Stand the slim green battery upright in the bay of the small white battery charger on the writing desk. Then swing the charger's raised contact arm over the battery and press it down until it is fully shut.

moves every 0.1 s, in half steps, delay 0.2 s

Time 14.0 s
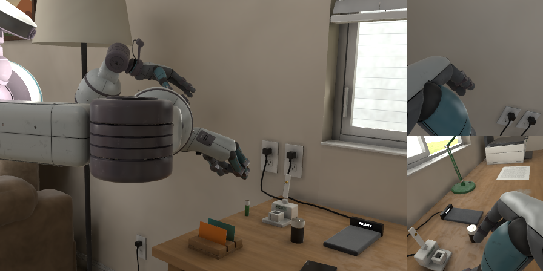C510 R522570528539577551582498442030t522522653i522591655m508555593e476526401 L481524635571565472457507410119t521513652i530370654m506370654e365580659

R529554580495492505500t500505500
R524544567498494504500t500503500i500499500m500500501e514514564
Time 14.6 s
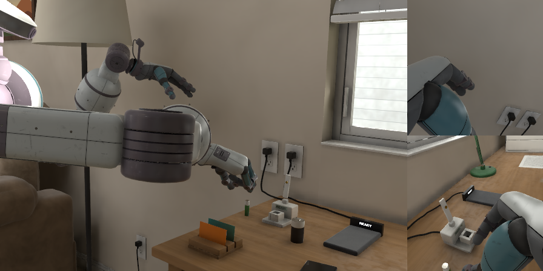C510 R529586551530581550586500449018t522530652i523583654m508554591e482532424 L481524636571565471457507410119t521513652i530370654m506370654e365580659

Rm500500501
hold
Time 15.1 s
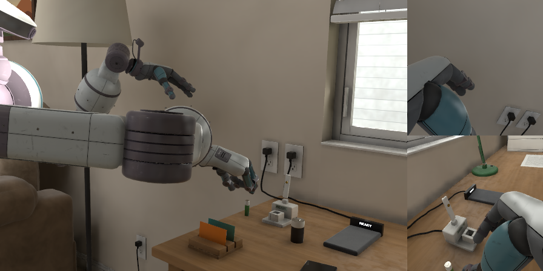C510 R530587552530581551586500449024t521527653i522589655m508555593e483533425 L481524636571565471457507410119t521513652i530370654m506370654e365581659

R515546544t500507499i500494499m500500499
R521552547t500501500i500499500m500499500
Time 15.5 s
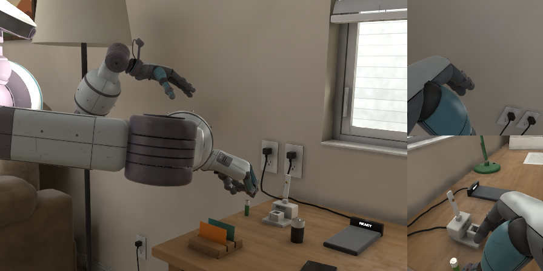C510 R531592557530581550586500449021t521530653i522588654m508554593e483536431 L481524635571565471457507410119t521513652i530370654m506370654e365580659

R513528526t500500501i500500501m500501500
R510520515t500501500i500499500
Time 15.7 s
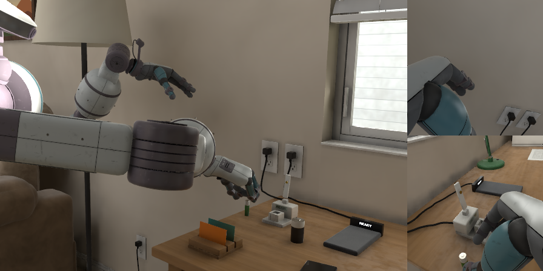C510 R534597561530581550586500449019t521531653i522587654m509554593e484539436 L481524636571565471457507410119t521513652i530370654m506370654e365580659

R505510507t499497501m500500501
R502504502
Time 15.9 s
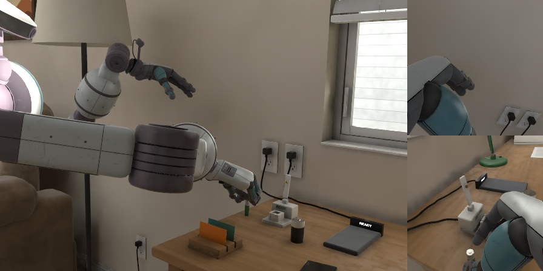C510 R535600564530581550586500449015t522534653i523584654m509554592e484541439 L481524636571565471457507410119t521513652i530370654m506370654e365580659

Rt500499500
hold
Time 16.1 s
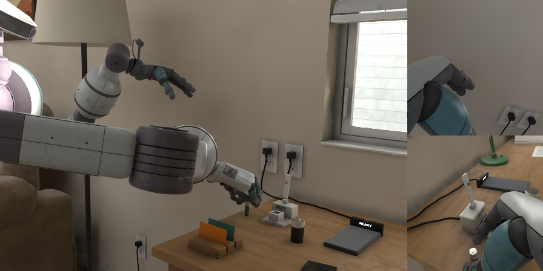C510 R536602565530581550586500449018t522532653i523585655m509555593e484542440 L481524636571565471457507410119t521513652i530370654m506370654e365581659

R500500500t500503499
R502504500t500506500i500497501
R504506500t500505500i500497500
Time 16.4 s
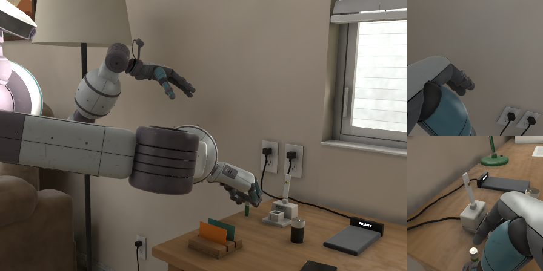C510 R536602565530581551586500449018t521531653i523585654m509554593e484542440 L481524636571565471457507410119t521513652i530370654m506370654e365581659

Rt500504500i500496500
Rt500504500i501494500
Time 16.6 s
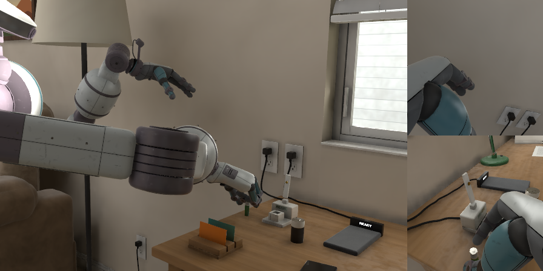C510 R536602565530581550586500449014t521535653i523584655m509554593e483542440 L481524636571565471457507410119t521513652i530370654m506370654e365581659

Rt500504500
Rt500504500i501495500
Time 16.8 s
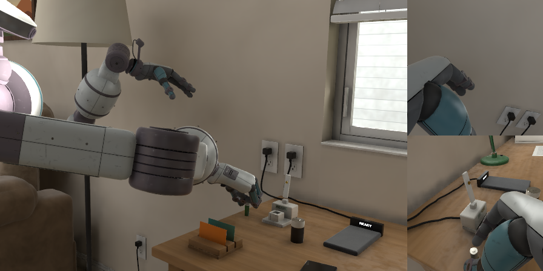C510 R536602565530581550586500449011t522537653i523582655m509554593e483542440 L481524636571565471457507410119t521513652i530370654m506370654e365581659

Rt500504500i501494500
Rt499504500i500495500
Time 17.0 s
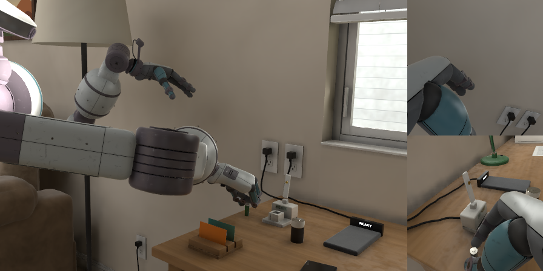C510 R536602565530581550586500449007t522539653i524578655m509554593e483542440 L481524636571565471457507410119t521513652i530370654m506370654e365581659

Rt500504500i500495500
Rt500502500i500494500
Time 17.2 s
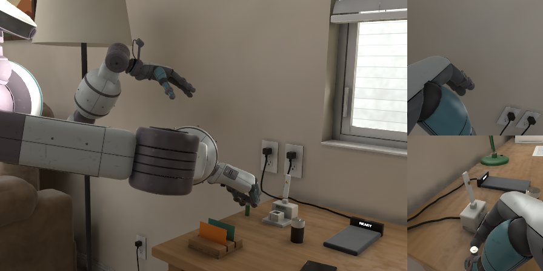C510 R536602565530581550586500449003t522541653i524575655m509554593e483542440 L481524636571565471457507410119t521513652i530370654m506370654e365581659

Rt500503499i500496499m500500499
Rt501506498i501494498m500500496
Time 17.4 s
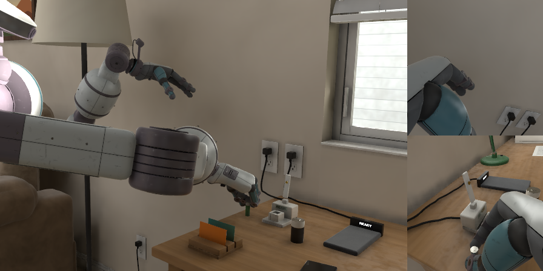C510 R536602565530581551586500449001t521543654i524574655m509554593e483542440 L481524636571565471457507410119t521513652i530370654m506370654e365581659

hold
Rt501508498i501493498m500500496
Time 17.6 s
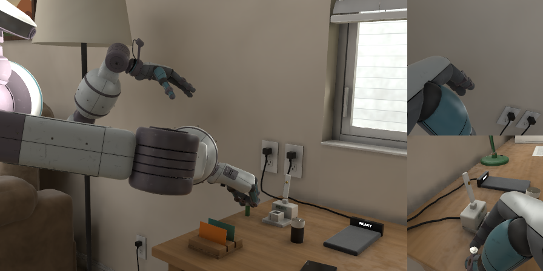C510 R536602565530581551586500449001t521542654i524572656m509554593e483542440 L481524635571565471457507410119t521513652i530370654m506370654e365581659

R500498500m500500496
R500484500m500500496
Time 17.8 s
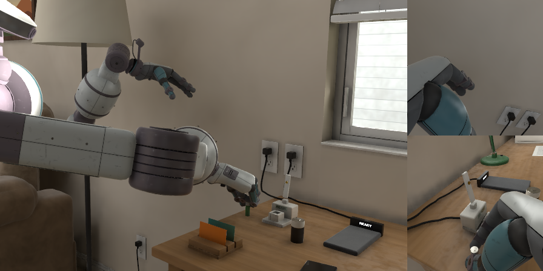C510 R536602565530581550586500449000t521543653i524573655m509554589e483542440 L481524636571565471457507410119t521513652i530370654m506370654e365581659

R502466498
R507432495m500500496
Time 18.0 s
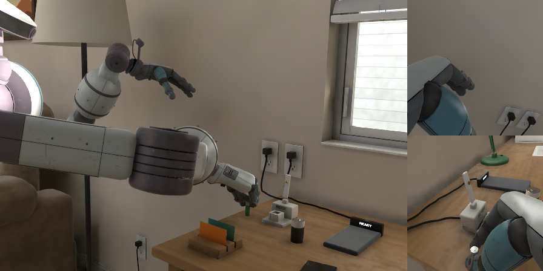C510 R536602565530581550586500449000t521543653i524572655m509555587e483542440 L481524636571565471457507410119t521513652i530370654m506370654e365581659

R511410489500498500500
R521410476500492500500
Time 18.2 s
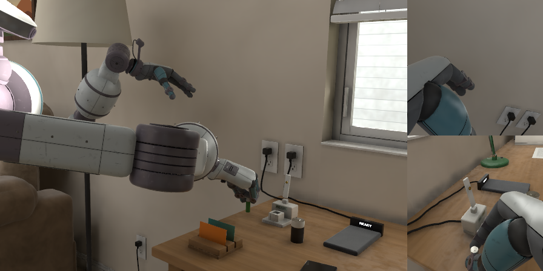C510 R537598565530581551586500449000t521543653i524572655m509555585e484541440 L481524636571565471457507410119t521513652i530370654m506370654e365581659

R533434462500484500500m500501497
R551468442500474500500
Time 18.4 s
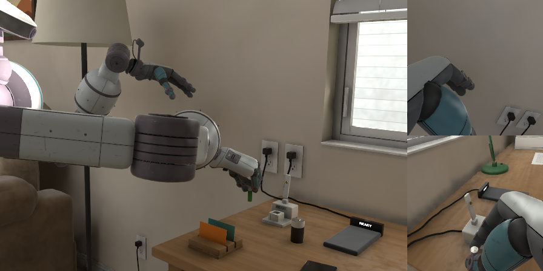C510 R538588564530581551587500450000t521543653i524572655m509555583e484536438 L481524636571565471457507410119t521513652i530370654m506370654e365581659

R562494435500468500500
R563522443502476500500
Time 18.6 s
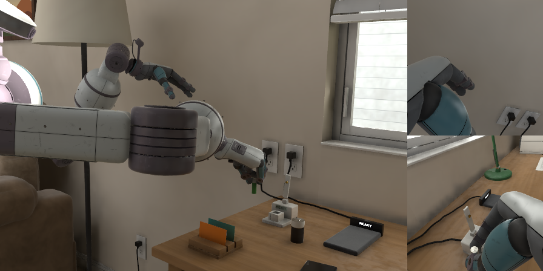C510 R541582560526581552590499456000t521543653i524572655m509555581e484532433 L481524636571565471457507410119t521513652i530370654m506370654e365581659

R555536464502488500500
R540540483
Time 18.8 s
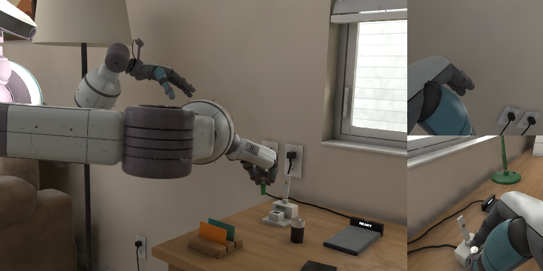C510 R548582553520581555594499466000t521543653i524572655m509556580e483531424 L481524636571565471457507410119t521513652i530370654m506370654e365581659

R527530491 L500502502
R515518494
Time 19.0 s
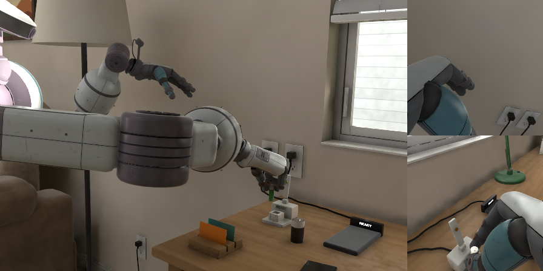C510 R553586550518581556595500469000t521543653i524572655m509556580e482533420 L481524635571565471457507410119t521513652i530370654m506370654e365581659

L498498500
hold
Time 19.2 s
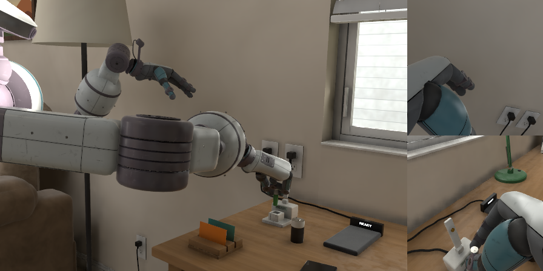C510 R555589550518581556595500469000t521543653i524572655m509556580e481534420 L481524636571565471457507410119t521513652i530370654m506370654e365581659

hold
R500508502
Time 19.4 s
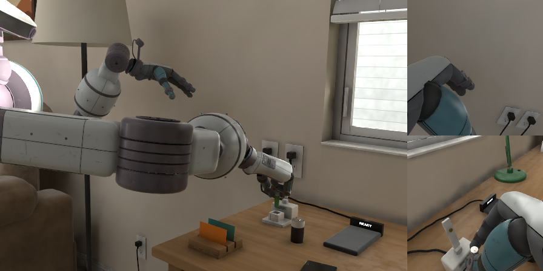C510 R555589549518581556595500469000t521543653i524572655m509556580e481535420 L481524635571565471457507410119t521513652i530370654m506370654e365581659

R502514504
R502518502e501502506
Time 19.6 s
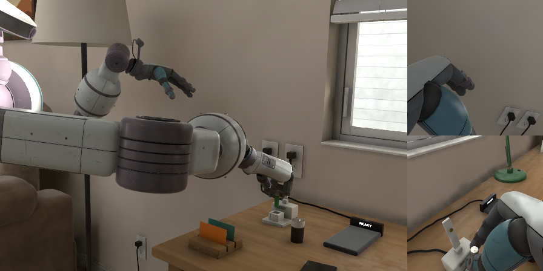C510 R555590549519581556595500469000t521543653i524572655m509556580e481535420 L481524636571565471457507410119t521513652i530370654m506370654e365581659

R500516502
R498516500
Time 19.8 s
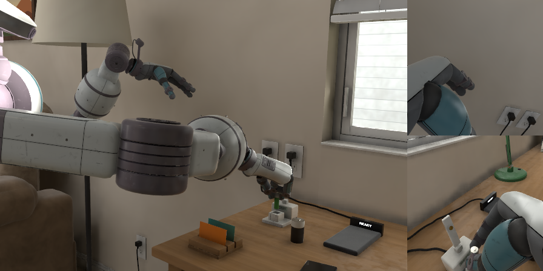C510 R556591550519581556595500468000t521543653i524572655m509556580e481536420 L481524635571565471457507410119t521513652i530370654m506370654e365581659

R498518500
R500522500
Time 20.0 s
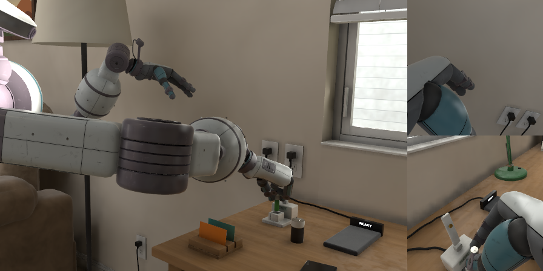C510 R556593550519581556595500469000t521543653i524572655m509556580e482536421 L481524636571565471457507410119t521513652i530370654m506370654e365580659

R500524500
R500524500
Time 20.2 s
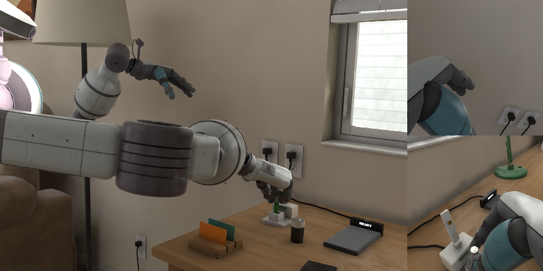C510 R555595550519581556595500469000t521543653i524572655m509556580e481537421 L481524636571565471457507410119t521513652i530370654m506370654e365581659

R500518500
R500510500 L500500500
